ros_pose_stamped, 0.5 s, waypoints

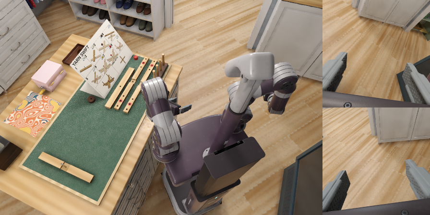R 154 -510 153, 63 -60 -50, -66 -75 7, 94. L 277 -2 157, 26 -83 -50, -85 -44 29, 94. Base. Camera -297 321 1214, 48 -17 -86, -38 -92 -3
right_pose: {position: {x: 0.1539, y: -0.5102, z: 0.1534}, orientation: {x: 0.815, y: -0.291, z: 0.458, w: 0.204}}
right_gripper: {position: 0.0940}
left_pose: {position: {x: 0.2768, y: -0.0016, z: 0.1567}, orientation: {x: 0.775, y: -0.387, z: 0.348, w: 0.359}}
left_gripper: {position: 0.0940}
base: {forward: 0.0000, left: 0.0000, turn_left: 0.000}

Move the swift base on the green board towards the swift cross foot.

right_pose: {position: {x: 0.1532, y: -0.5100, z: 0.1528}, orientation: {x: 0.815, y: -0.291, z: 0.458, w: 0.205}}
left_pose: {position: {x: 0.2900, y: 0.1966, z: 0.1387}, orientation: {x: 0.868, y: -0.209, z: 0.381, w: 0.240}}
left_gripper: {position: 0.0580}
